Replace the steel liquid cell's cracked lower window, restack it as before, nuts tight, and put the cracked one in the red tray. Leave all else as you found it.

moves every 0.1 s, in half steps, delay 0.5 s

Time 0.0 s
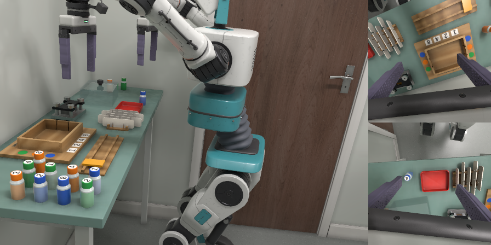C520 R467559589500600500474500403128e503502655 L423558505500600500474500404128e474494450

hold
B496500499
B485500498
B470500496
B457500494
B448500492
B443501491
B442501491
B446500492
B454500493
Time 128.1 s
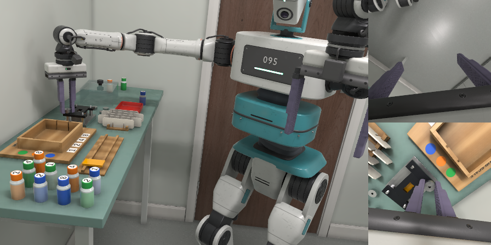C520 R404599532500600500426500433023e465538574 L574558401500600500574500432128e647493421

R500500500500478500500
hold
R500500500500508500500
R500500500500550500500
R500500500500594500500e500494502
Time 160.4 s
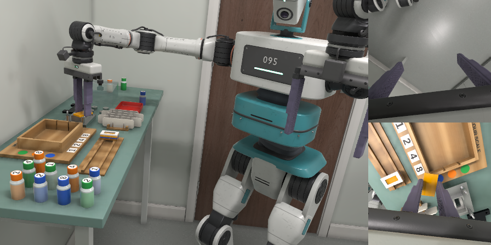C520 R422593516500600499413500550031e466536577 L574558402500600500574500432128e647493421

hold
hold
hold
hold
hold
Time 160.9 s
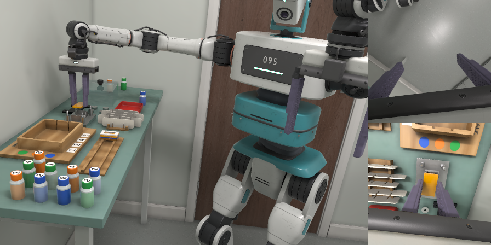C520 R412595542501600500400501507031e469537589 L574558402500600500574500432128e647493421

hold
R500518498
R500536498
R500532500
R500518502
R500512500
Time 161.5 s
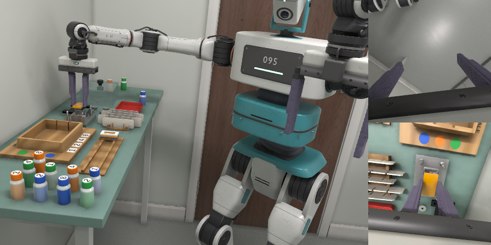C520 R411596542500600500400500505031e469537590 L574558401500600500574500432128e647493421

R500510500
hold
hold
hold
R500508500
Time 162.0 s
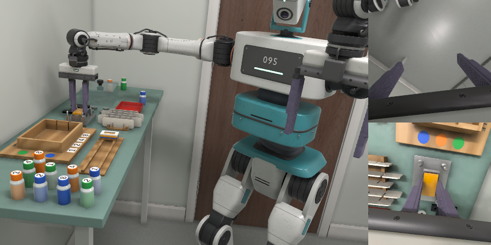C520 R411602542500600500400500505031e469539590 L574558401500600500574500432128e647493421

R500518500
R500518500
R500512500500500500513
hold
hold
hold
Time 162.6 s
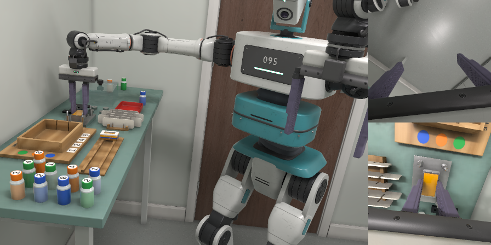C520 R411604542500600500400500505031e469539590 L574558401500600500574500432128e647493421

hold
hold
R500486500
R500470500
R502464500
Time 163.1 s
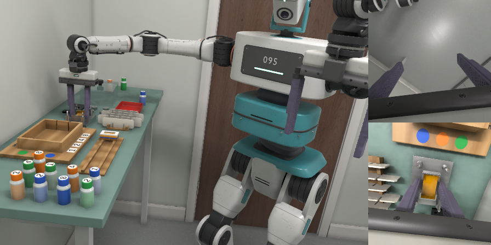C520 R411607542500600500400500505044e469540590 L574558401500600500574500432128e647493421

R504464498500502498500e498484498
R513460485500514498500
R529460466500530500500
R551474444502554500500
R568488427502574500500
R577498418500582500500
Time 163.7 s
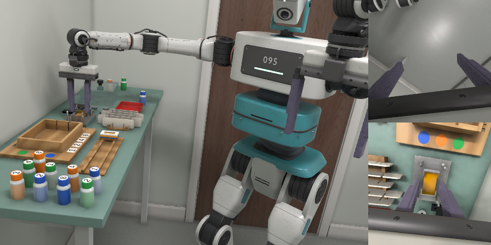C520 R411601542500600500400500505044e469539590 L574558401500600500574500432128e647493421

R579500416498584500500
R579500416498584498500
R577502418500584498500e489496457 Le500500502
R568512427500584498500e491496457
R557522438500582500500
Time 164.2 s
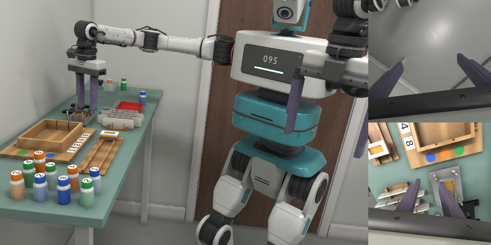C520 R424593528499600500414499550044e469536588 L574558401500600500574500432128e647493421

R537532461500564500500
R518534481498542500500
R506522494498522500500
hold
hold
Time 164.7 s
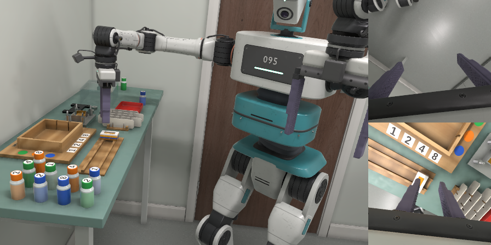C520 R444595506500600500476500597044e466536579 L574558401500600500574500432128e647493421

hold
hold
hold
hold
R498516500
R498532500
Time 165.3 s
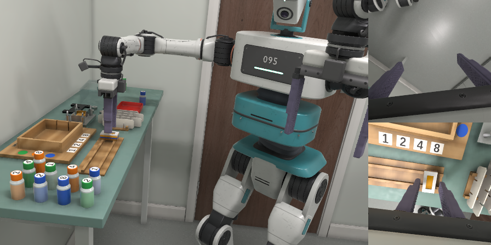C520 R448600502499600500503500600044e466538575 L574558401500600500574500432128e647493421

R498530500
R500518498500500498484
R500508500
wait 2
R500500500
hold
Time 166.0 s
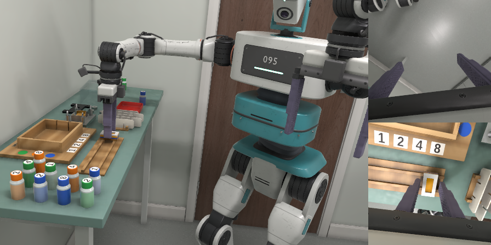C520 R448605502500600500503500600044e466540575 L574558401500600500574500432128e647493421

hold
hold
hold
hold
R500482500
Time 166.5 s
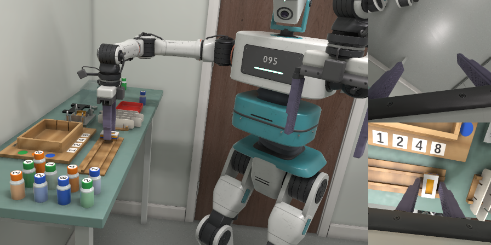C520 R448606502500600500503500600036e466541575 L574558401500600500574500432128e647493421

R498464502500498500500
R491448509500486500500
R480440522500470500500
R461456541500446500500
R445476558500426500500
R432492573500418500500
R425498580500416500500
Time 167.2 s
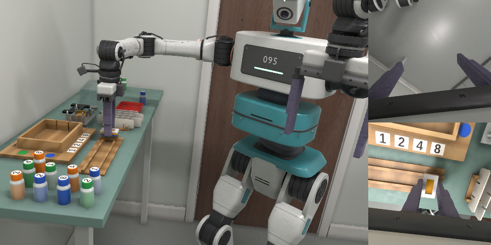C520 R448603502500600500502500600032e466539575 L574558401500600500574500432128e647493421

R423500584500416500500
R423500582500416502500
R427502580500416502500
R432506573500418502500
R450512554500436502500
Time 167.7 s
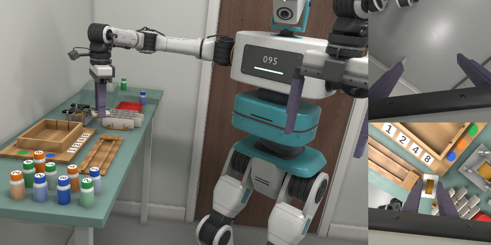C520 R436593515501600500450500586032e467537583 L574558401500600500574500432128e647493421

R469516534502458500500
R487510515502480500500
R496502502500494502500
hold
R502500500500500500500
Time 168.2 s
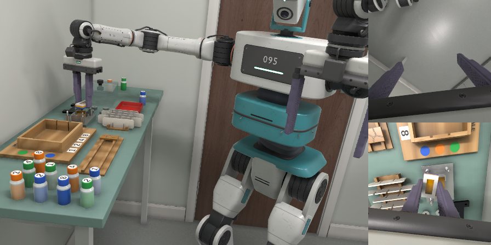C520 R415594538501600500403501525032e469537589 L574558402500600500574500432128e647493421

hold
hold
hold
R500516498e500498502
R500532498e498500502
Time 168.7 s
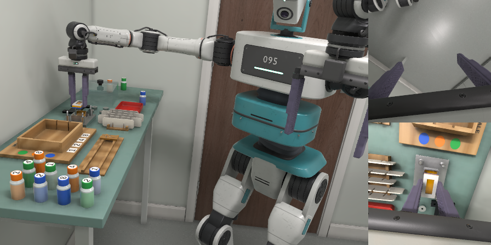C520 R411596542500600500400500505032e469537590 L574558401500600500574500432128e647493421

R500530500
R498520502
R500512500
R500508498
R500506498
hold
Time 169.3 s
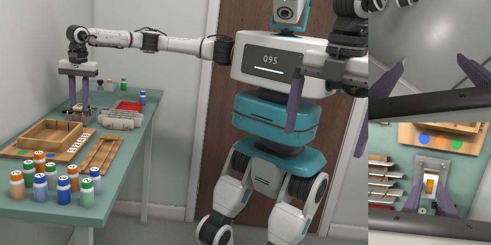C520 R411598542500600500400500505032e469537590 L574557401500600500574500432128e647492421

hold
R500506500
R500514500500500500512
R500512500
hold
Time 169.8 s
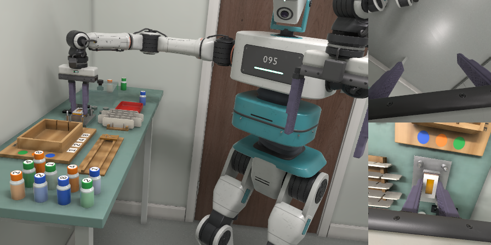C520 R411603542500600500400500505032e469538590 L574558401500600500574500432128e647493421

hold
hold
hold
R500488500
R502476500
